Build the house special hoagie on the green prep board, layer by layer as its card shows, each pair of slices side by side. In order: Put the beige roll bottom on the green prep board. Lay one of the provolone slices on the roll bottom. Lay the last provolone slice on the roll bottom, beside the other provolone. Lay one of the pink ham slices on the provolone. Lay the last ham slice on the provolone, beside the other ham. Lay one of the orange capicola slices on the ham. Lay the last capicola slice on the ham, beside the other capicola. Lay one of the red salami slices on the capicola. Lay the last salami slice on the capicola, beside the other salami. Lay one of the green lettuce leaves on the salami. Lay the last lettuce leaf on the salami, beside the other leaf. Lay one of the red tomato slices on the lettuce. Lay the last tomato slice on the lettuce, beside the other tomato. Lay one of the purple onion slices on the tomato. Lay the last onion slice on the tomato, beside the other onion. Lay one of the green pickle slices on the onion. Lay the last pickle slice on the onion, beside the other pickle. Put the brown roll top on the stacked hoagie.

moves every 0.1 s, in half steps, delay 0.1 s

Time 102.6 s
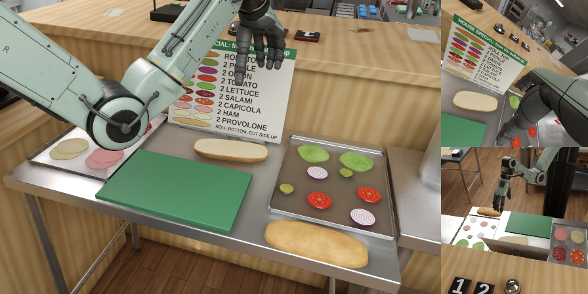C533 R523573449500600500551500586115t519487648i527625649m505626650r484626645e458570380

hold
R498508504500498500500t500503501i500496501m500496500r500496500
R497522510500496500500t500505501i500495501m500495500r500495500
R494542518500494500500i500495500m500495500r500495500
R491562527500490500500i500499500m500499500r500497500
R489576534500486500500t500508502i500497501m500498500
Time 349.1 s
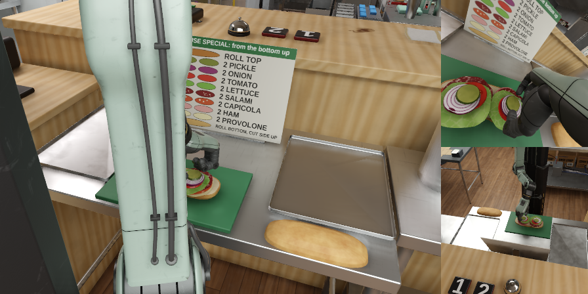C533 R489636426500600500565500576027t522525629i522589630m508553590r487548579e486591316

hold
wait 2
R500482500
R504464500
R523452503
R547452507
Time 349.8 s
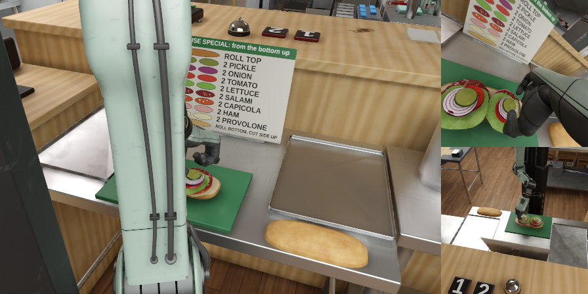C533 R490631426500600500565500576027t522525629i522589630m508553590r487548579e486591317

R571470507
R587490507
R593498506
R596500503499498498500
R594500495
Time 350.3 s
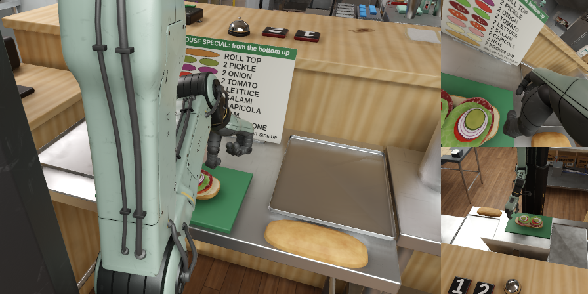C533 R512625428499600500565501576027t522525629i522589630m508553590r487548579e480592321

R592502485501496497500
R588504476501492497500
R579504467501490497500
R573506458499488498500
R565508449499486498500
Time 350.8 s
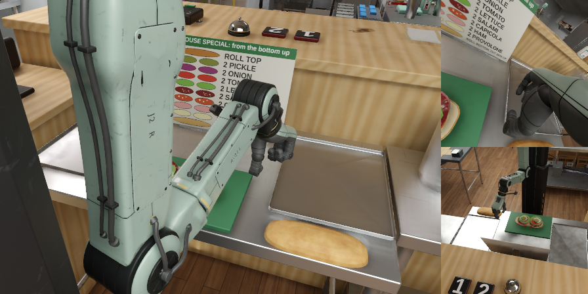C533 R538626421499600500558500581027t522525629i522589630m508553590r487548579e475593327

R557508441500484500500
R551510438500484500500
R545510434499482498500
R540510427499480498500
R538510424499482498500
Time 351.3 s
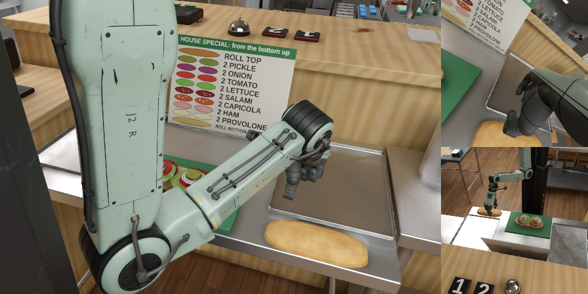C533 R552629403500600501543499590027t522525629i522589630m508553590r487548579e471592331

R536510420497482499500
R532510429497482499500
R524508445498486501500
R514504467
R506500489
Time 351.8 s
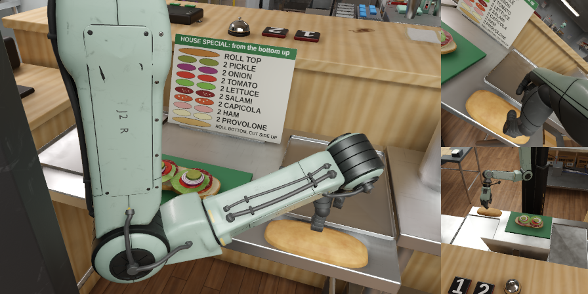C533 R559631386500600501531499595027t522525629i522589630m508553590r487548579e473593335

hold
R500500500
hold
R500500500t500499501i500501503
Rt501494509i499508512m499501513r500499506
Rt501481518i501522519m498514538r499503531
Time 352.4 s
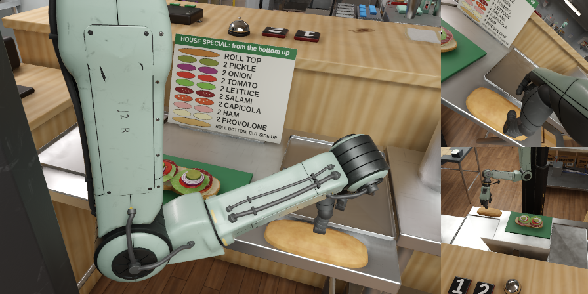C533 R559631386500600500531500595027t522525629i522589631m508553590r487548579e474593335

Rt500471517i503528515m497548554r497526557
R500500500500498500500t500471508i505520506m498562543r496566555
Rt497484500i504508500m499548517r498566530
Rt497492499i502505499m500525501r501541506
Rm500514499r501518498
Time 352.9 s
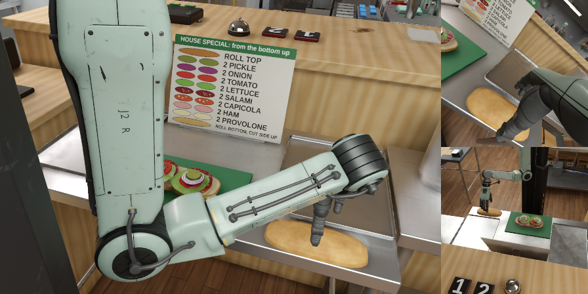C533 R559631386500600500530500595109t521489648i526620651m505615650r483612647e474593335

Rr500511499
R499510498t500508501i501496500m500495500r500498499
R498528496502502499500i500493501m500495500r500496500
R498542495504502498500m500495500
R497552493507502497500t500502500r500498500
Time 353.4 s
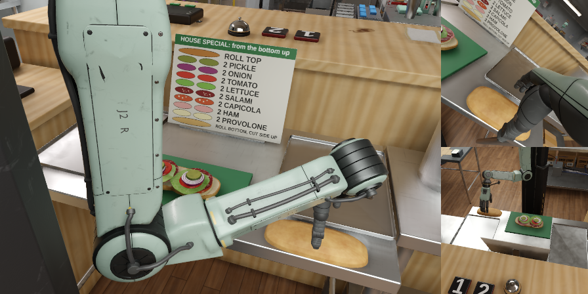C533 R559634386500600501531499595107t520494649i527619650m505620650r484619645e473593335

R494548487507502497500i500499500m500498500
R492536482507500497500r500499500
R491522475507500497500t499499500
R490512467505500498500
R491508475505500498500
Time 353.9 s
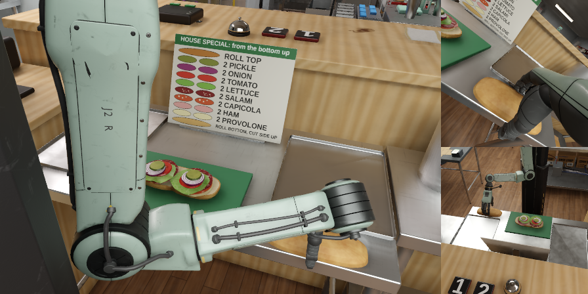C533 R557645381502600508531491595103t519495649i527617650m505618650r484618646e465592336

R499512498507500497500
R503518512507500497500
R504520514505500498500
R503516507i501499500m501499500
R502508504502500499500
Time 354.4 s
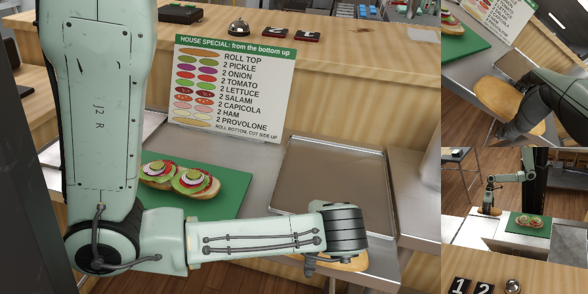C533 R557648381505599514531485594104t519495648i527618650m505618650r484618646e464592336

hold
hold
hold
Rt500504500i500496500m499496500r500497500
Rt500508500i499493500m499493500r500493500
Rt500510500i499490500m500490500r500491500
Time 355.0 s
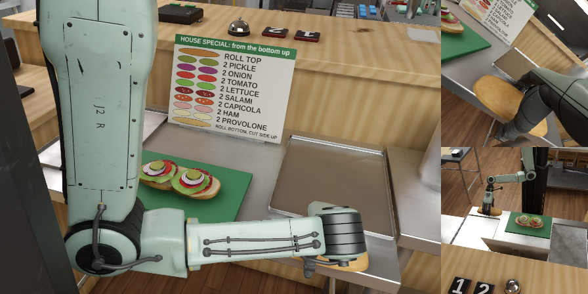C533 R557649382505599515531484594101t519496649i528616650m506616650r484617646e464592336

Rt500510500i500495500m500489500r500490500
Rt500505500i500495500m500495500r500495500
Rt500501500i500499500m500500501r500495500
Rt500504500i500497500m500499500r500495500
Rt500507500i500496500m500498500r500495500
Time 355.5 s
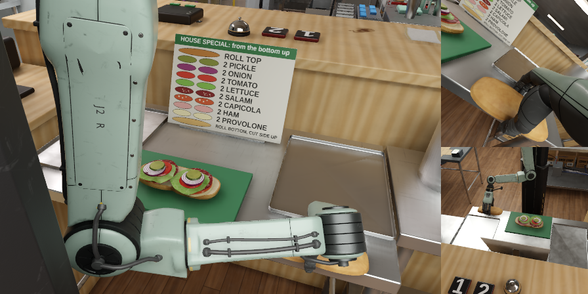C533 R557649382505599515531484594081t520506649i527606650m505606650r484605646e464592336

hold
Rt500506500i500496500m500496500r500497500
Rt500505500i500496500r500496500
Ri500496500m500495500r500496500
Rr500496500
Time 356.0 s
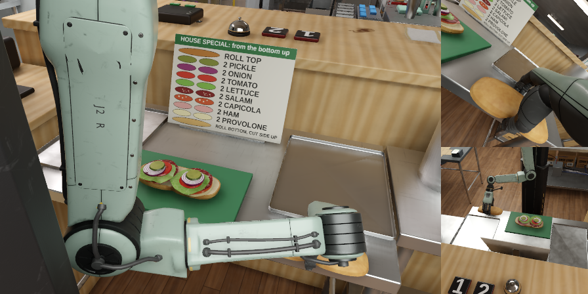C533 R557649382505599516531484594070t520513649i527601650m505604650r484600646e464592336

R499496498m500496500r500496500
R500488500i500498500
R502478504i500498500m500498500r500497500
R500470511498500501500t500503500i500498500m500498500
R498460521496500502500i500498500
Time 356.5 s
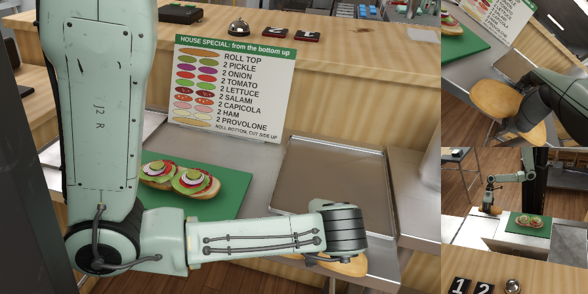C533 R557647382505599515531484594067t520514649i527600650m505600650r484596646e464592336

R499448531493500503500i500498500r500498500
R500446535493500503500i500498500m500498500
R500456529t500503500r500498500
R499474518498500501500i500498500
R499490507r500498500
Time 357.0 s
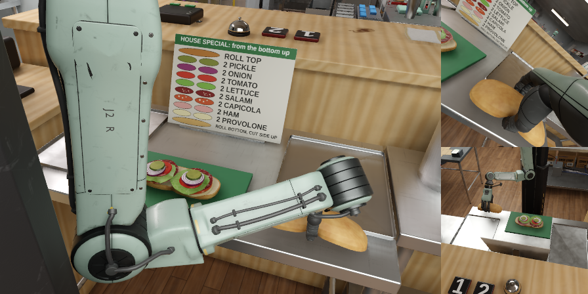C533 R557634389504599510531489594064t520515649i527598650m505598650r484594646e467592334

Rt499503500i500498500m500499500
hold
Ri500498500m500499500r500498499
Rt500503500m500498500
R494496507500498500500
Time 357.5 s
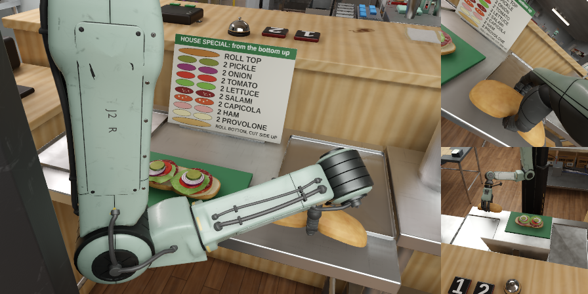C533 R557633390503599510531490594061t520516649i527596650m505596650r484592645e468592334

R487490519500496500500i500498500r500498500
R476482535500494500500t500503500
R466474551501492502500i500498500m500499500
R457468561501492502500t500503500r500498500
R454468563500492500500i500498500m500499500
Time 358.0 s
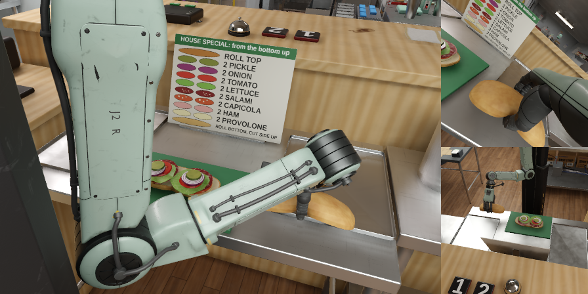C533 R549627401502600509526491596058t520518649i527595650m505595650r484591645e469592331

R449470562502490499500m500499500
R445474564503490501500r500498500
R441480564501492502500m500499500
R436488562498494501500
R430494558t500501500
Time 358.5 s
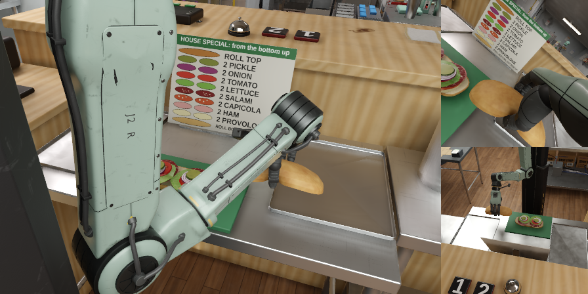C533 R534621418502600508519492598057t520518649i527594650m505594650r484590646e472592327

R423496554499500503500
R418498548497500503500
R419500539497502503500
R417500531499506503500
R418500522498506501500
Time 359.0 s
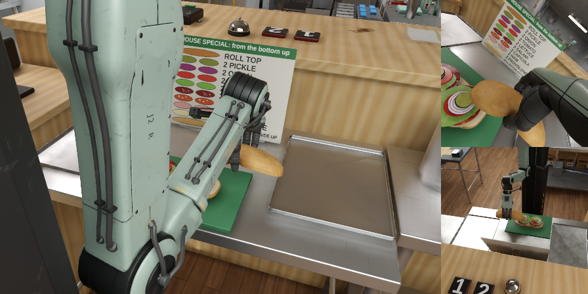C533 R512621430501600505521495598057t520518649i527594650m505594650r484590646e476592322

R420500516498508501500
R420498512499510503500
R421498509497510503500
R420500507496510502500
R421502505496510502500
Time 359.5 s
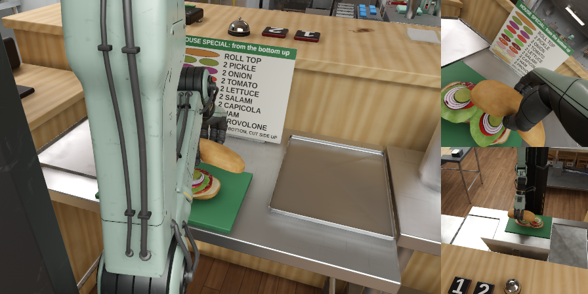C533 R490621433501600502530498595057t520518649i527594650m505594650r484590646e482592321

R431510503497508503500
R452524500499506503500
R473534499498504501500
R491536500
R498534501
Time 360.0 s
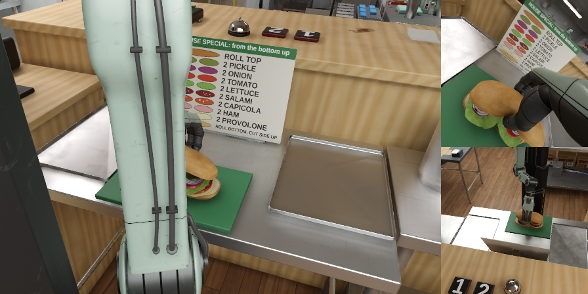C533 R478627433501600500535500594057t520518649i527594650m505594650r484590646e485592322

R500530500
R500522500
hold
hold
hold
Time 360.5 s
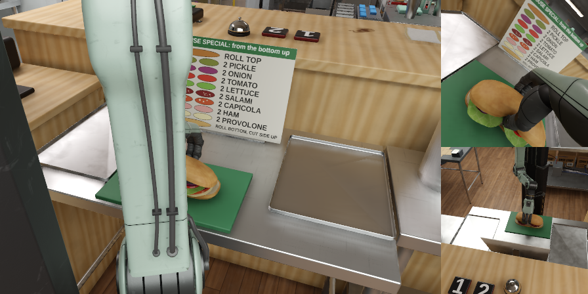C533 R478633433500600500535500594057t520518649i527594650m505594650r484590646e486592320

R500500500
Rt499499500i500501500m500501500r500501500
Rt499491500i500509500m500509500r500511501
Rt499483500i500517500m500518500r500519501
Rt500483500i500517500m500518500r500519500
Rt500488500r500514499
Rt500495500
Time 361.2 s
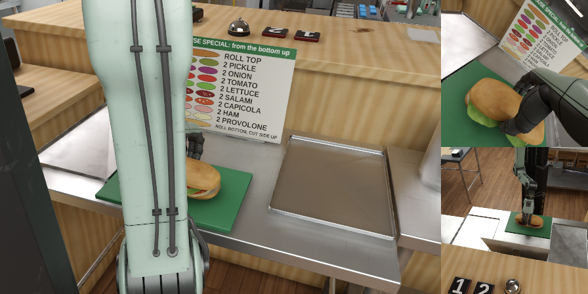C533 R478633433500600500535500594093t519500649i527612650m505613650r484610646e486592320

hold
hold
R500490500
R500472500
R504452498
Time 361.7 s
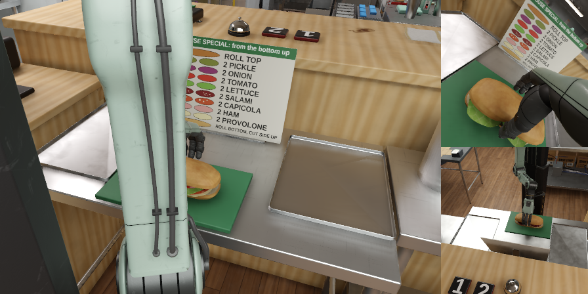C533 R478631433500600500535500594098t519497649i527614650m505615650r484615646e485592321

R507434497
R526428490
R557434481
R579444475
R586448472
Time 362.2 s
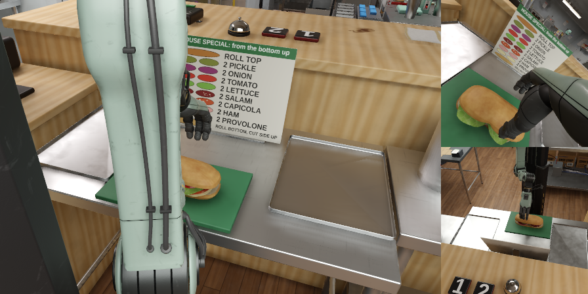C533 R487614431500600500535500594098t519497649i527614650m505615650r484615646e483592322

R586450472
R584454473
R573460478
R554470484
R533482490
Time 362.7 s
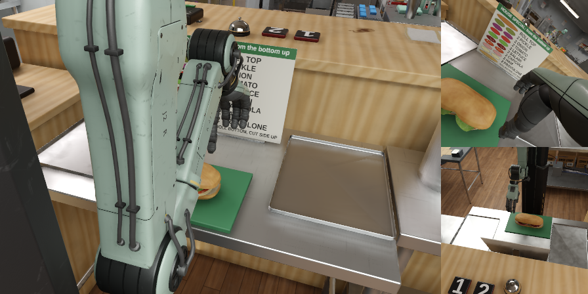C533 R507602424499600501535500594098t519497649i527614650m505615650r484615646e479593326

R514492496
hold
R500500500
hold
hold
